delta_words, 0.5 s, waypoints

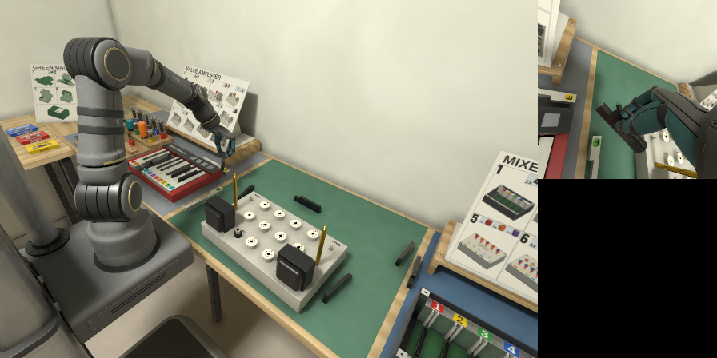R -139 459 832, -15 99 -3, 97 16 21, 4, tips 13 33 105, 18 50 106, 3 49 107. Base. Camera 610, 3 56 83, 100 -5 0

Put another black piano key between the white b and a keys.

R left 173 down 2 away 82 tipnear 1 cw 41 tipright 7 close 4t501523490i499490496m501489495 B500501500
